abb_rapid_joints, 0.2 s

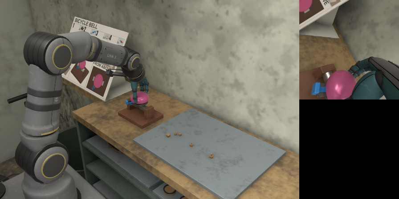R joints -5 9 10 108 13 28 -22, 503 144 90, -1 0 -100, 90 44 -1, 59, tips 13 4 104, 18 76 105, 4 76 105. Torso joints 478. Base. Camera -153 -652 634, 58 66 -48, 74 -68 -3
MoveAbsJ [-4.6,9.2,9.7,108.3,12.7,27.6,-21.6], vmax, fine, tool0;
g_MoveTo 59.2;
Set_thumb [13.0,4.2,104.3];
Set_index [17.8,76.1,105.1];
Set_middle [3.6,75.9,104.7];
Set_torso [478.0];
Set_base [0.0,0.0,0.0];

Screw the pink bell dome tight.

MoveAbsJ [-31.3,8.3,-11.5,109.9,-19.5,28.1,33.2], vmax, fine, tool0;
g_MoveTo 58.7;
Set_thumb [11.0,2.2,104.3];
Set_index [17.8,75.1,105.1];
Set_middle [3.6,76.9,104.7];
Set_base [-0.1,-0.1,0.0];
